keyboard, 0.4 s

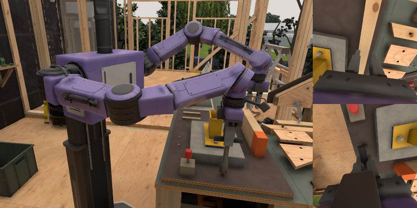R 239 343 609, 0 100 0, 17 0 99, 17. L 457 336 927, 0 100 -1, 98 0 -18, 27. Base. Camera 504, 0 34 94, 100 -1 0

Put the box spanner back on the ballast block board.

R> f10 w1 x17
